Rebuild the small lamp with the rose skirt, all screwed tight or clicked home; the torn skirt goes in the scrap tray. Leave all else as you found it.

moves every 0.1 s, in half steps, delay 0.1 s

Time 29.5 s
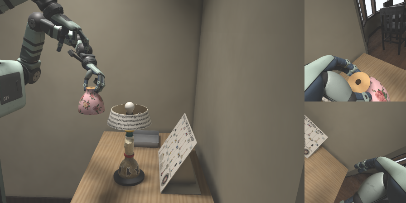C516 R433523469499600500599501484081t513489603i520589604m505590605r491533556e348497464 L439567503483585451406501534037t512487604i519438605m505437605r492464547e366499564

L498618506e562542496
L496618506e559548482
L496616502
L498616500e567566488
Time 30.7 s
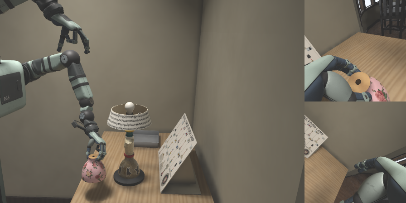C516 R433522469499600500599501484081t513489603i520589604m505590605r491533556e348497464 L439644502483585450406501533037t512487604i519438605m505437605r492464547e401543559

L498572502e515574511
L498558504e508562505
L498540502500502498500e504546502
L498524502e500530498
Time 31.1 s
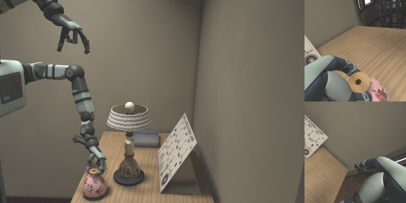C516 R433522469499600500599501484081t513489603i520589604m505590605r491533556e348497464 L439661503483585450406501533037t512487604i519438605m505437605r492464547e405559560

L500510502e500516498
Le500510500
L498504502
L498504502
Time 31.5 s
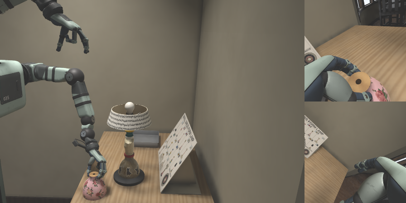C516 R432522469499600500599501484081t513489603i520589604m505590605r491533556e348497464 L439664502484585450406502534037t513488604i520438605m505437605r492464547e405563560

R500502502502500500500t500502501i500496501m500498500 Lt500483497i499508498m500508498
R501516508508502497500t500505501i500492501m500495500 Lt500494500i500503500m500502500
R503528514514502493500 Lt499500500i500499500m500499500
R501520510510502495500t500504501i500495500m500495500 L498502504t499500500
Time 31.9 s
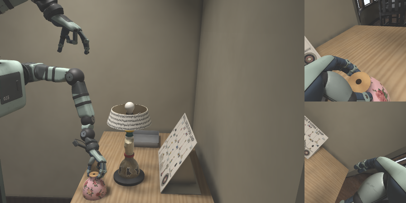C516 R433524470500600502599500483081t513491604i520585605m505588605r491533556e348498461 L439664502484585450406502534038t514488604i520438605m505437605r492464547e405563560

Rt500505500m500495500 L498500504t499500500i500499500m500499500
Rm500495500 L498496506t500501500i500499500m500499500
R498498506500500500500t500511501i500495500m500496500r500500499 L497492508t500502500i500497500m500497500
Rt500501500i501500500m500499500r500501500 L499484510t500506500i500492500m500492500r500501502
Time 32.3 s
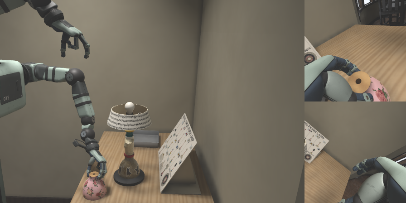C516 R434526471502600507598499483070t513498605i520580605m505581605r491533556e347499457 L439664503484585451406502534042t514490605i520436605m505435605r492464547e405562560

R498506504504500498500i500501500 L503472514t499508500i500487500m500490500r500501504
R505538518520504493500r500500501 L506446526502500502500t499509500i500486500m500489500r500501504
R514576535537506484500 L504420534506498504500t499509500i500489500m500489500r500501505
R519602547552508477500 L492394526512498507500t500507500i500493500m500492500r500501505
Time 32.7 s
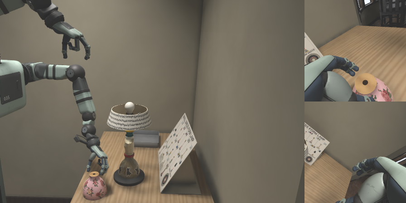C516 R435530473504599513598498481068t513500605i520579605m505580605r491534556e347501452 L440658506483586451406501534060t513497605i520424605m505425605r492465550e405556562

R519612553558510476500 L479380511519500511500m500495500
R516616557562512474500 L470374500525500514500
R514618563562510474500 L468372500527498516500
R504620566564510472500 L475372510529498518500
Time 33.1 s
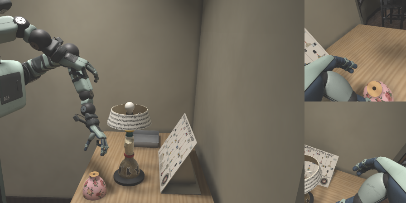C516 R440552484524584549595490471068t513499605i520580605m505580605r491534556e349519429 L437634510477590462406490533074t513504605i520417605m505417605r492466555e397529562

R496620566562510474500 L487374521529498518500
R486604555554510477500 L500396528523498514500
R483588547545508481500 L512416535519500511500
R481578543541508481500 L516426537517500511500
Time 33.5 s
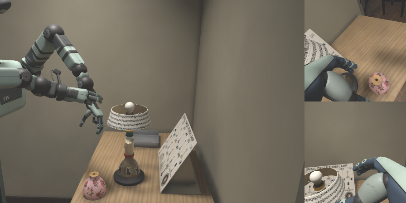C516 R440576498541550576591487460068t513499605i520580605m505580605r491534556e354542419 L434609514468592480407473527075t513504605i520417605m505417605r492466555e382510562

R477572539537508482500 L521432539515500509500
R472568534535506484500 L525440544514500507500
R470566536533506482500 L525442546512500507500
R467574540537508480500 L529440550513500509500
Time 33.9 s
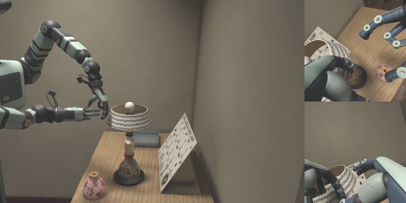C516 R436591507549521584587491452068t513499605i520580605m505580605r491534556e361565420 L438594522461592491410464523075t513504605i520417605m505417605r492466555e378506565

R461588550544508477500 L536430559515500509500
R456594553548508475500e503674602 L542424563517498511500
R454590555546508477500e467670606 L540426561517498511500
R459580549541508481500e443644599 L531436554515500509500
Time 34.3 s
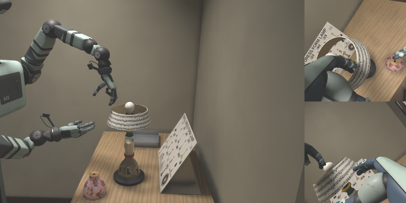C516 R428608516555488583583495445068t513499605i520580605m505580605r491534556e366598436 L446579534455589500412456518075t513504605i520417605m505417605r492466555e379506568

R468558536529506486500e447598577 L520454537510500505500
R476536523519504491500e461558552 L513470523506500502500
R489516509 L503488510504500502500
R496506502502500498500
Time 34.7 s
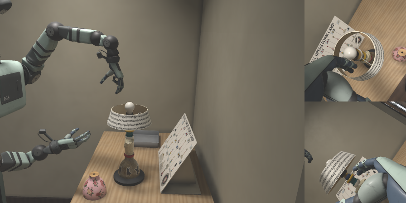C516 R422621523556464574580500440068t513499605i520580605m505580605r491534556e356621452 L452569543451587507414451514075t513504605i520417605m505417605r492466555e382509569

L498500500
R498498502
hold
hold
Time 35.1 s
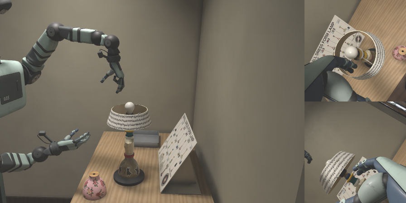C516 R422622523556463574580500440068t513499605i520580605m505580605r491534556e355621453 L452569543451587508415450514075t513504605i520417605m505417605r492466555e383509568

R498498502
R498498502 L498500502
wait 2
L496498502
B504500500
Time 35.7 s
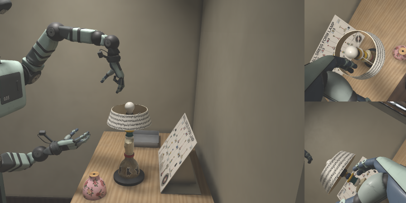C516 R422621524556463574580500440068t513499605i520580605m505580605r491534556e355621453 L452569543451587508415450514075t513504605i520417605m505417605r492466555e383509569

B513500500
B524500499
B534500499
B542501499
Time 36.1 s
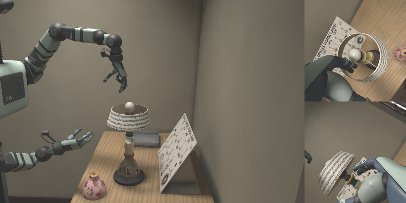C516 R428621523556463574580499439068t513499605i520580605m505580605r491534556e360621452 L458568542451587508414451514075t513504605i520417605m505417605r492466555e388509568

R504500500 B546501500
B548500499
B546500499
B540501499
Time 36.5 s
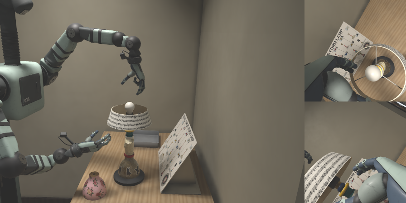C516 R449621519556463574579500439068t513499605i520580605m505580605r491534556e379621449 L479569539450587508415450514075t513504605i520417605m505417605r492466555e407509565

B532501500
L492496504 B523500500
B512500500
hold
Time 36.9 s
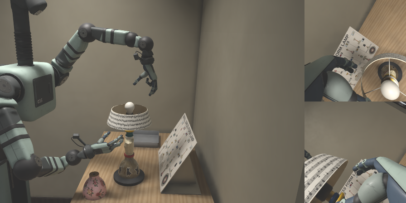C516 R461622517556463574580500439068t513499605i520580605m505580605r491534556e393621447 L492569537450586508415450514075t513504605i520417605m505417605r492466555e421508562

hold
hold
hold
hold
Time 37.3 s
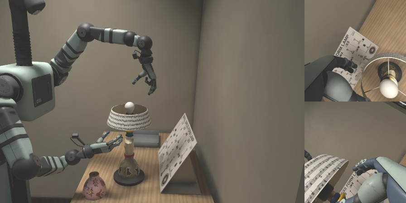C516 R460621517556463574579499439068t513499605i520580605m505580605r491534556e394621447 L490568537451587508414450514075t513504605i520417605m505417605r492466555e421508562

hold
hold
hold
hold
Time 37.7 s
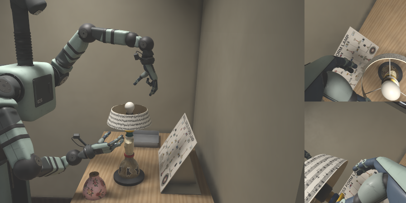C516 R461621517556463574579500439068t513499605i520580605m505580605r491534556e394621447 L491569537451587508415450514075t513504605i520417605m505417605r492466555e422509562

R500498502 L496500498500504500500i500501500
R507494512t500503500i500496500m500496500e500504508 L495502488500522500500t500497500i500504500m500503500
R515486523t500505500i500495500m500495500e495510518 L490506473500548500500t500496500i500505500m500505500
R518484531i500495500m500495500e495514524 L478508461500576500500t500496500i500504500
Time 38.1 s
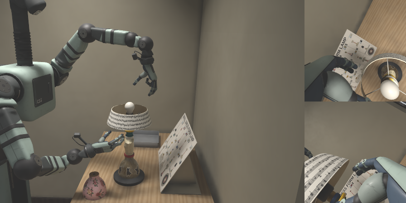C516 R462620519556463574579500439065t513500605i520578605m505578605r491534556e394622448 L491569535452587514417450524071t513503605i520420605m505419605r492466555e422509562

R520482533500502500500t500502500i501500500m500499500e498514530 L467510454500598500500t500498500i500501500m500501500
R522482533t500511500i500494500m500494499r500500499e500512532 L457510457500608500500t500491501i500505501m500504500r500500499
R522482533t500501500i500499500m500499500e500510530 L450510467500610502500t500499500i500501500m500501500r500500501
R520482531t500505500i500497500m500497500e508504529 L445512481498610502500t500494500i500504500m500504499r500500499
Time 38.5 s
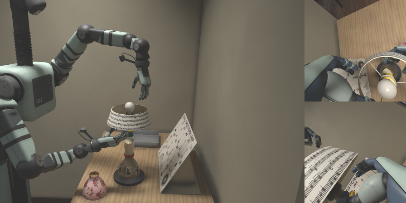C516 R467617526557463573579500439053t513508605i520573605m505573605r491534556e393625454 L484572527474586543454450573061t513497605i520424606m505423605r492466555e422510558

R520484531t500497500i500501500m500501501e514498529 L444512493498608502500t500503499i500498500m500499500r500500501
R522482531 L446510505500608500500i500498500
R522482529 L447510515500610500500
R518484527 L454510525500608502500
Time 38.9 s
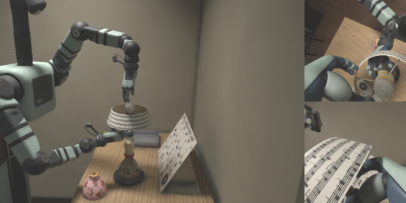C516 R472613533557463573579500439054t513506605i520573605m505573606r491534555e396625460 L474574526514586548522450584062t513498605i520423606m505423605r492466555e416507554

R515488523 L462512532500610502500e472488492
R507492514 L472512538500610502500e472482502
L479510541500610502500e476482507
Rr500500501 L487506541500610502500e480488503
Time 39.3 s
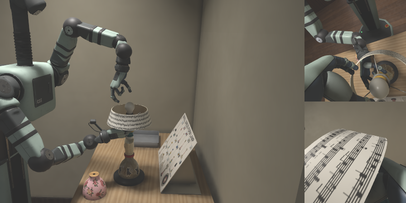C516 R475611536557463573579500439055t513506605i520573605m505574606r491534555e398624464 L468577532544586524576450541064t513499604i520423606m505423605r492466556e408503552

L494504538500608502500e480490501
L498500530500588500500e486492501
L501500520500564500500e492496502
L499500510500534500500
